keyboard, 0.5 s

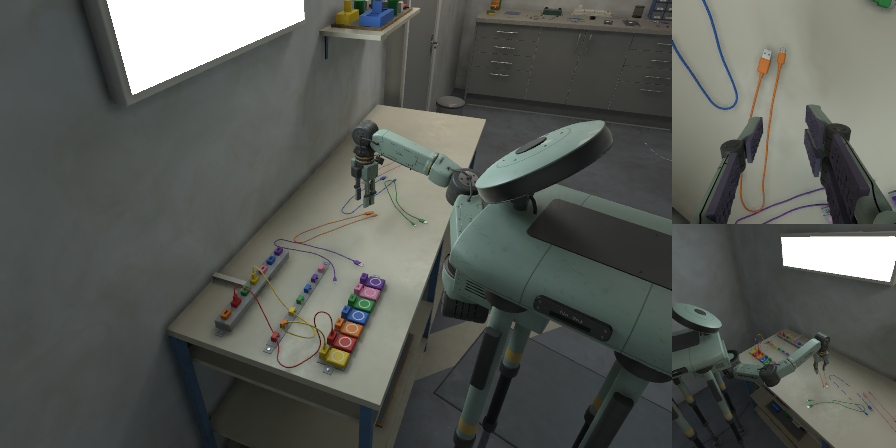R 90 844 1363, 0 100 0, 64 0 -77, 43. Base. Camera 1810, 0 57 82, 100 1 0

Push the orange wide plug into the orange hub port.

> d10 f56 w45 e15
